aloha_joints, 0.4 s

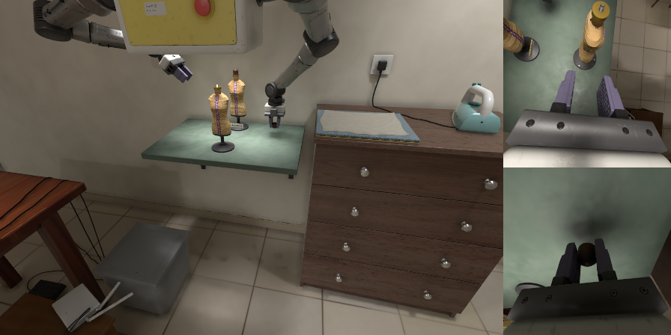R joints 68 13 -122 62 84 -48 -122, 532 -112 880, 0 0 -100, 0 -100 0, 24. L joints 46 75 -72 124 -73 46 -62, 360 246 1137, -1 -71 -71, -100 1 0, 35. Torso joints 573. Base. Camera -642 -304 1340, 83 23 -51, 25 -97 -3
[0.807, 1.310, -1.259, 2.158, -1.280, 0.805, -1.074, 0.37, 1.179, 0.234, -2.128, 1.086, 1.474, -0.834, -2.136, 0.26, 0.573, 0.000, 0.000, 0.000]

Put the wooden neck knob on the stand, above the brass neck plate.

[0.808, 1.311, -1.259, 2.159, -1.280, 0.806, -1.073, 0.37, 1.362, 0.290, -2.145, 1.456, 1.408, -0.931, -1.858, 0.20, 0.573, 0.000, 0.000, 0.000]
